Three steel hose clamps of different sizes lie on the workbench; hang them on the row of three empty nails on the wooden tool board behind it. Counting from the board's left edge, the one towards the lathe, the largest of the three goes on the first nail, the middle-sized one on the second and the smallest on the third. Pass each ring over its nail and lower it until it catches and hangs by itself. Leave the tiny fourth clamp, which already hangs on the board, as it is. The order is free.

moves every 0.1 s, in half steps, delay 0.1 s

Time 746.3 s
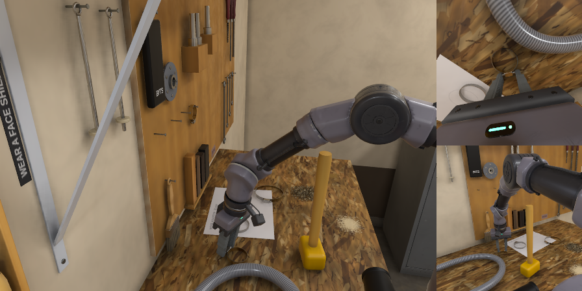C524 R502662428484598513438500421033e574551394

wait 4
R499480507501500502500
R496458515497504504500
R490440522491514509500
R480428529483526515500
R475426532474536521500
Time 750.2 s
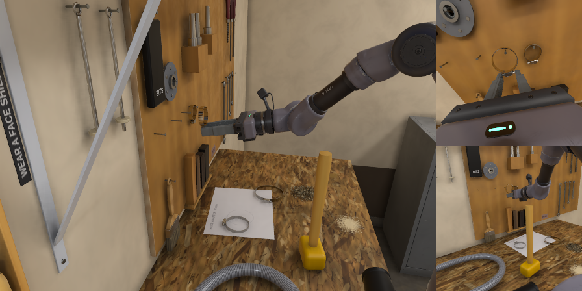C524 R487586467404519521522500598033e599523410

R444504513498500501500
R454504510
R472506506
R482510504
R490514502500500500500
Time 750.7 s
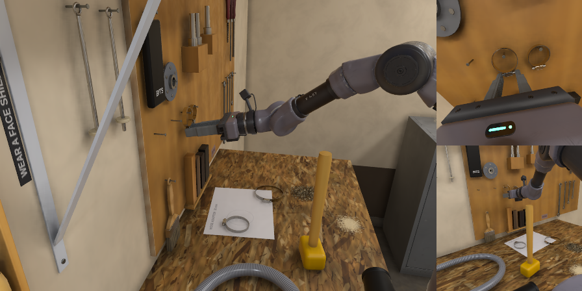C524 R475587470404519521521501598033e593533412

R496514502
hold
hold
hold
R500500500500500500515
hold
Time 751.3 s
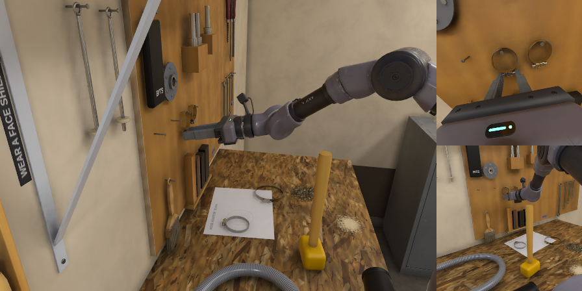C524 R474590471404519521521501598033e591535412

hold
hold
hold
hold
hold
hold
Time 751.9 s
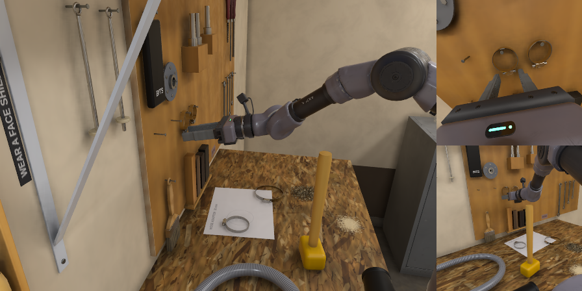C524 R474590471404519521521501598048e591535412

hold
hold
hold
hold
R520500495
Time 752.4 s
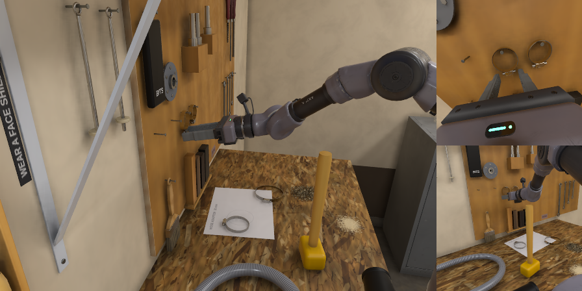C524 R474590471404519521521501598048e591535412

R544502490
R566508491498500496500
R578520497495498489500
R587542510493496481500
R591564526492494473486
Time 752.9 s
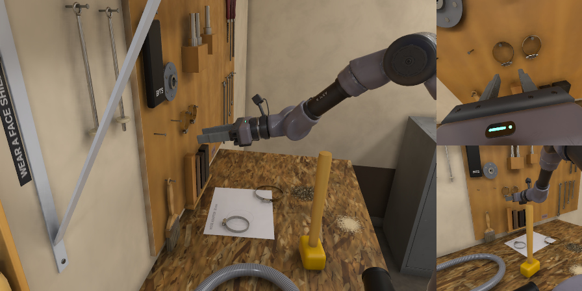C524 R485591469405521521522501598048e598527412

R593576538489494468500
R593584543489496463500
R595586542491500462500
R598586540493502461500
R599584538493504461500
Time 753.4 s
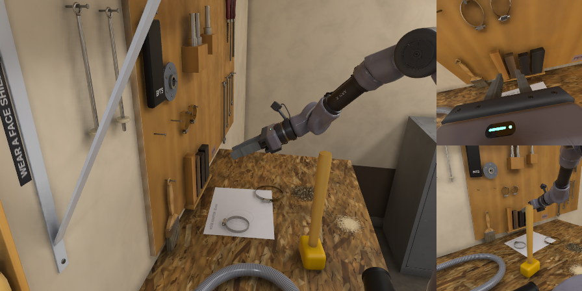C524 R512612478415550515519504598034e607526420

R598582534494508463500
R591578528496508467500
R581572522497508470500
R567564520497508475500
R549558515498506481500
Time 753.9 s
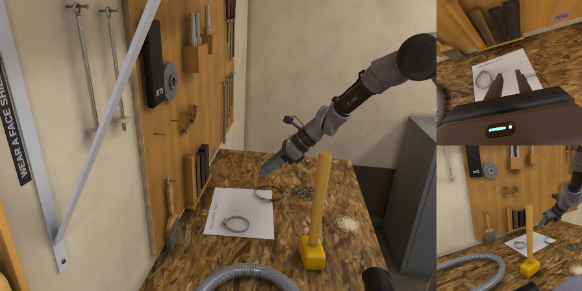C524 R536633487434573516526502597034e612529426

R529550511499504487500
R514538507
R506522504500502496500
R503508501
hold
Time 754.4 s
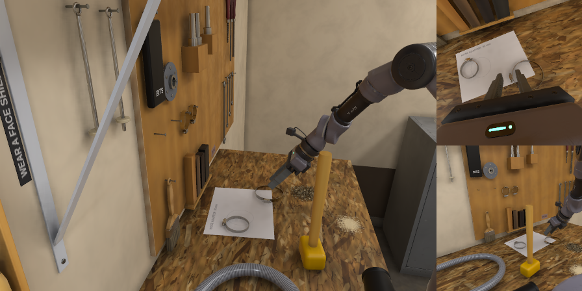C524 R544644490442580517529500596034e612534429

hold
R496516500
R492534502
R488544503
R488546503
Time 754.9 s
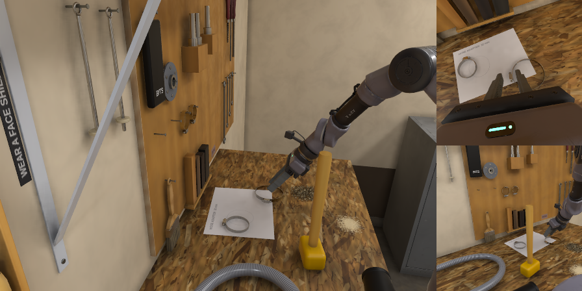C524 R543648490443580517529500596034e611537430

R488544503
R486540504
R488532503
R492522502501502502466
R496512502
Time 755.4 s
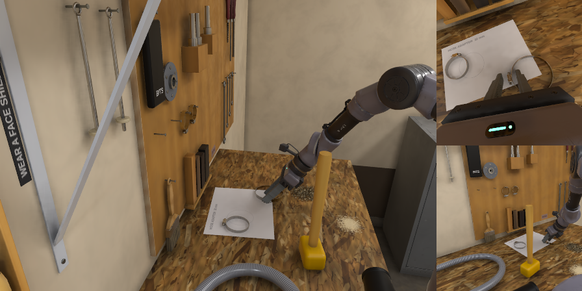C524 R540660491443580517529500596034e608547432

R498506501
hold
R500500500
hold
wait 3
R498478501500498500500
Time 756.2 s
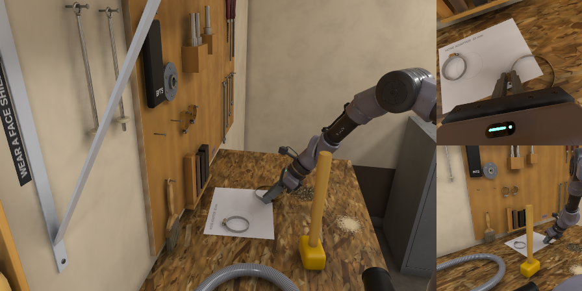C524 R539661491442580518530500595013e607549432

R495454498502496499500
R482436484505486502500
R464426470510474507500
R445422457516460510500
R429422443520448515500
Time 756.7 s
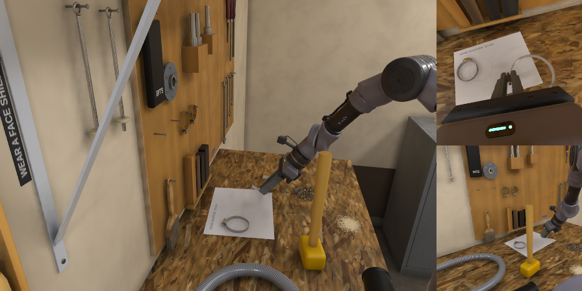C524 R535649488439578516520496598013e608540429

R425426434525442519500
R426432431526440523500
R429436429530442526500
R433440428531444529500
R437442426530448532500
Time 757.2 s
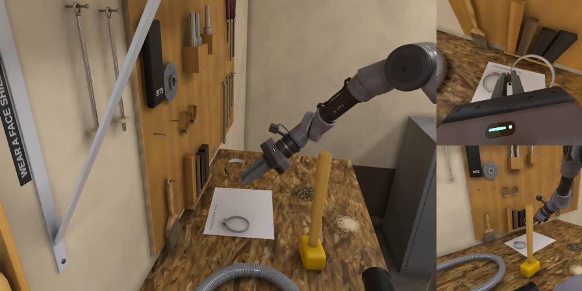C524 R516629470424564498473471592013e605533423

R441446426531450534500
R445448424535454537500
R447448425536458539500
R449448424535462541500
R452450425536464543500
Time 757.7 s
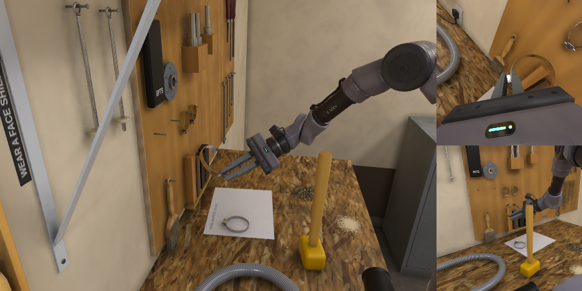C524 R500614450412543479453434559013e600533419

R455450424536468545500
R458452425536472545500
R460454428534478544500
R462460434530482541500
R464464442526488536500
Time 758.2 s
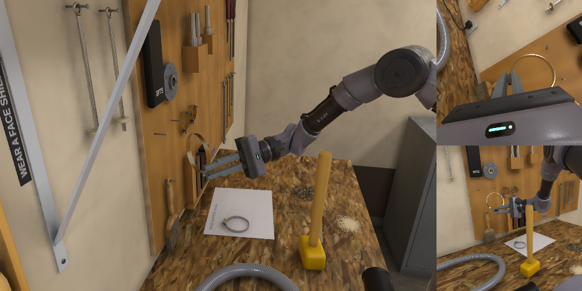C524 R489601430408517464475405520013e594535415

R462468452523492531500
R463478469517494523500
R466488485509496514500
R480494494
hold
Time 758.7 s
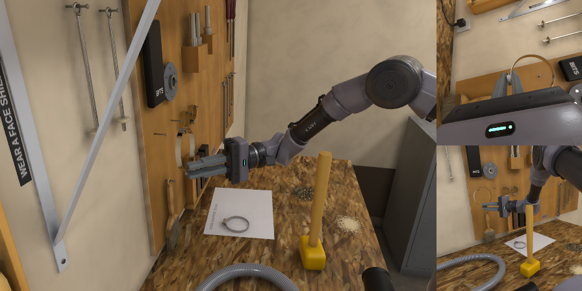C524 R479594419409502459498400501013e588540411

hold
hold
R474502510500498500500
R448502516
R446504516
